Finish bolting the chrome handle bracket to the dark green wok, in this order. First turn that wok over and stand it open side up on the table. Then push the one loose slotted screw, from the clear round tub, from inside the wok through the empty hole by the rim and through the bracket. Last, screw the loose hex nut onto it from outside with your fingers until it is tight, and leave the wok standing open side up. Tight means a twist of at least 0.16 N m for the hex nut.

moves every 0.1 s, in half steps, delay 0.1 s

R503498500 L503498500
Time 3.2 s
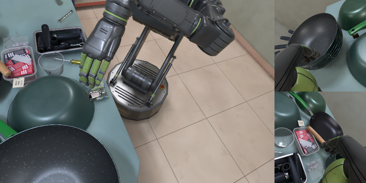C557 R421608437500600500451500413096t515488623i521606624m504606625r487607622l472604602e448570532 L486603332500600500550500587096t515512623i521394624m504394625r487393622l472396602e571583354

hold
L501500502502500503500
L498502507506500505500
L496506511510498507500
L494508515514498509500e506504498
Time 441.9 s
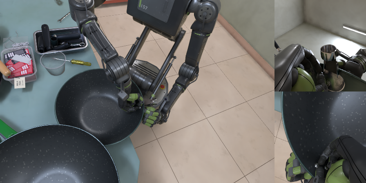C557 R530667336584554498447582477000t517535606i519554608m507544567r490542560l479540554e464613410 L528668334413452507469566569000t518464606i519444608m506456575r490460568l479461560e599681402

Lt497496498i503505497
Lt497495499i503505498
Lt497495499i502505498
Li501505498
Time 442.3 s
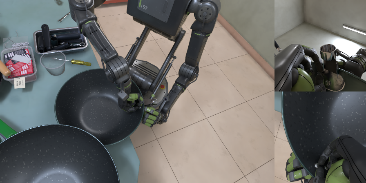C557 R530667336584554498447582477000t517535606i519554607m507544567r490542560l479540554e464613410 L528668334413452507469566569000t514463606i523445608m506456575r490460568l479461560e599681402

hold
Lt497502500i502499499
Lt496503500i504497500
Lt497504500i503496500
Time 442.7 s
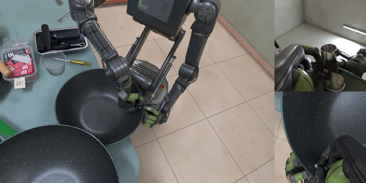C557 R530667337584554498447582477000t516535606i519554607m507544567r490542560l479540554e464613410 L528668334413452507469566569000t511462605i525446608m506456575r490460568l479461560e599681402

Lt501503500i499495500
Lt507503500i495495500
Lt509503500i492496500
Lt508501500i493499500
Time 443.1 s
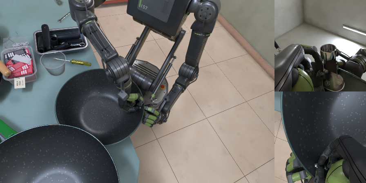C557 R530667336584554498447582477000t516535606i519554608m507544567r490542560l479540554e464613410 L528668334413452507469566569003t514466606i523440607m506456575r490460568l479461560e599681402

Lt504499500i496502500
Lt502497499i500505499
Lt501495499i501507499
Lt499495499i501506499
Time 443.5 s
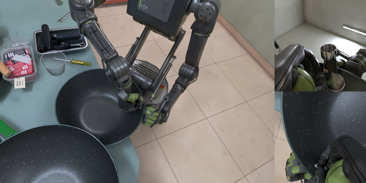C557 R530667336584554498447582477000t516535606i519554608m507544567r490542560l479540554e464613410 L528668334413452507469566569001t519465605i519442607m506456575r490460568l479461560e599681402

hold
Li501504498
Rt501504498 Lt498497499i502504498
Lt497496499
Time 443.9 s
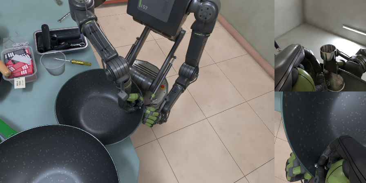C557 R530667336584554498447582477000t516535606i519554608m507544567r490542560l479540554e464613410 L528668334413452507469566569000t518463606i519444608m506456575r490460568l479461560e599681402

Li503505498
Lt497495498
Li502506498
hold
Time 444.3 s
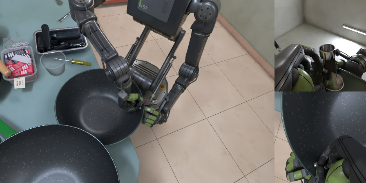C557 R530667337584554498447582477000t516536606i519554607m507544567r490542560l479540554e464613410 L528668334413452507469566569000t513462605i523445608m506456575r490460568l479461560e599681402

Rt502503499 Lt498501500i502501499
Lt496503500i503498499
Ri500499500 Lt495503500i503497499
Lt499503500i501496500
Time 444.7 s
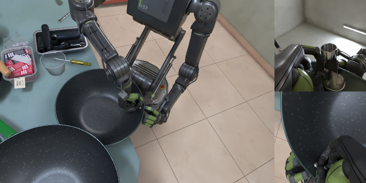C557 R530667337584554498447582477000t516536606i519553608m507544567r490542560l479540554e464613410 L528668334413452506469566569000t510463605i526445607m506456575r490460568l479461560e599681402

Lt505503500i497495501
Lt509503500i493495501
Rt501502499i500498498 Lt509502500i492496501
Rt501502500i501497499 Lt506500500i495500500
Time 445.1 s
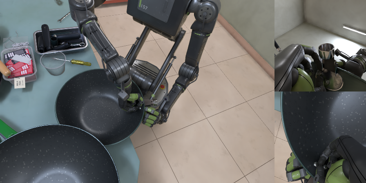C557 R530667337584554498447582477000t517537605i519553608m507544567r490542560l479540554e464613410 L528668334413452507469566569004t514467605i522440607m506456575r490460568l479461560e599681402

Lt504498500i498504499
Lt503495500i501507499
Rt501504499i500498499 Lt501495499i501507498
hold
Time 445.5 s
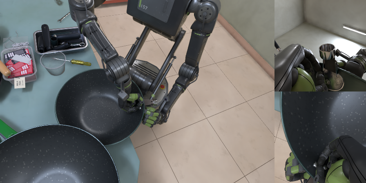C557 R530667337584554498447582477000t517537606i520552608m507544567r490542560l479540554e464613410 L529668334413452507469566569000t518463605i519442608m506456575r490460568l479461560e599681402

Lt499498499i501505498
Li502505498
Lt498497499i503506498
Lt498497499
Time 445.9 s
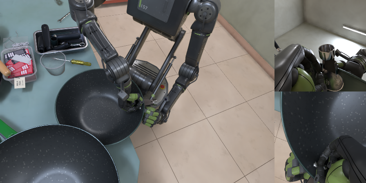C557 R530667337584554498447582477000t516538606i519552608m507544567r490542560l479540554e464613410 L529668334413452507469566569000t517463605i520443608m506456575r490460568l479461560e599681402

Lt497496499i502506498
Ri500498499 L498498504t498496499
Lt498496499i501505498
Lt497501501i502501500
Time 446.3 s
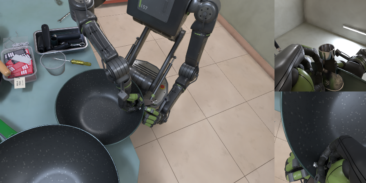C557 R530667337584554498447582477000t516539606i519551607m507544567r490542560l479540554e464613410 L528668334413452507469566569000t513461605i523445608m506456575r490460568l479461560e599681402

Lt496503501i503499500
Lt496504500i504497499
Lt498503500i502496500
Lt503503500i499495501
